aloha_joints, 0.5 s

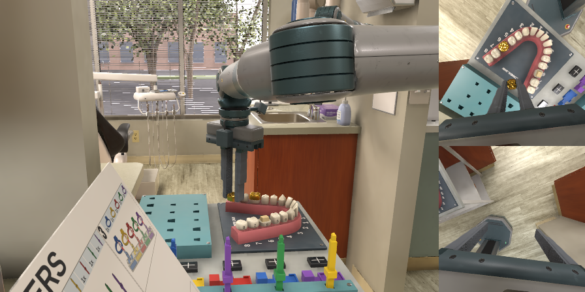R joints 100 48 -83 125 -76 98 -101, 476 -213 228, 0 0 -100, 0 -100 0, 128. L joints 89 54 -98 109 86 -82 -49, 570 311 57, 1 -1 -100, -97 25 -1, 24. Torso joints 748. Base. Camera 246 1055 374, 42 -87 -24, -90 -44 0
[1.556, 0.945, -1.704, 1.907, 1.507, -1.426, -0.855, 0.18, 1.749, 0.829, -1.442, 2.184, -1.322, 1.710, -1.762, 1.00, 0.748, 0.000, 0.000, 0.000]

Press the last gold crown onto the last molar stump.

[1.553, 1.072, -1.741, 2.139, 1.466, -1.414, -1.163, 0.16, 1.745, 0.829, -1.445, 2.184, -1.328, 1.708, -1.763, 1.00, 0.751, 0.000, 0.000, 0.000]
